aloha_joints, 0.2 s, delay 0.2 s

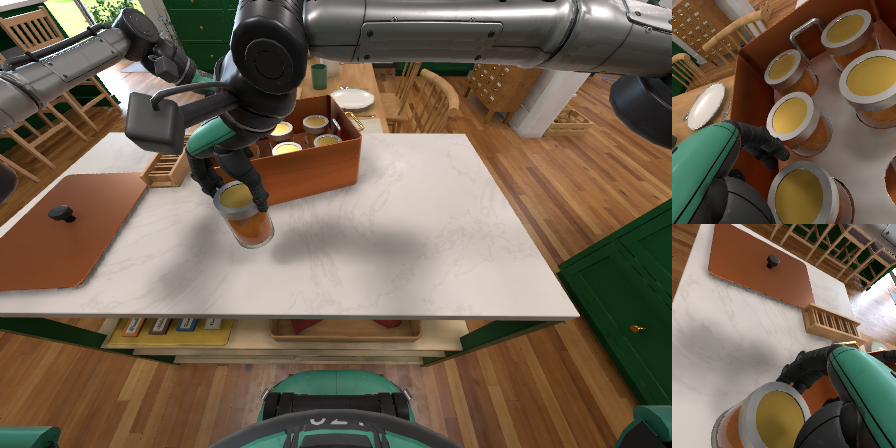R joints 114 18 -89 109 88 -58 31, 386 145 178, -1 -1 -100, 42 91 -1, 62, tips 14 8 124, 25 84 125, 6 85 125, -10 43 56, -22 42 51. L joints 100 38 -86 50 115 -67 -49, 679 246 117, 0 -1 -100, -57 82 -1, 77, tips 15 -1 125, 23 -92 126, 7 -92 126, -10 -40 65, -22 -40 59. Torso joints 215. Base. Head 0 43. Camera 151 1 416, 61 0 -79, 0 -100 0
[1.738, 0.666, -1.505, 0.870, 2.005, -1.166, -0.848, 0.80, 0.015, -0.001, 0.125, 0.023, -0.092, 0.126, 0.007, -0.092, 0.126, -0.010, -0.040, 0.065, -0.022, -0.040, 0.059, 1.987, 0.316, -1.556, 1.897, 1.530, -1.014, 0.536, 0.64, 0.014, 0.008, 0.124, 0.025, 0.084, 0.125, 0.006, 0.085, 0.125, -0.010, 0.043, 0.056, -0.022, 0.042, 0.051, 0.215, 0.000, 0.000, 0.000, 0.002, 0.752]

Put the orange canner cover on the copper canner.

[1.865, 0.902, -1.554, 1.185, 1.843, -1.106, -0.399, 0.57, 0.015, -0.013, 0.125, 0.023, -0.084, 0.126, 0.007, -0.083, 0.126, -0.010, -0.040, 0.066, -0.021, -0.039, 0.060, 2.071, 0.153, -1.509, 1.536, 1.576, -1.141, 0.569, 0.49, 0.016, 0.041, 0.118, 0.023, 0.068, 0.123, 0.006, 0.067, 0.122, -0.011, 0.043, 0.056, -0.022, 0.042, 0.051, 0.216, 0.000, 0.000, 0.000, 0.002, 0.751]
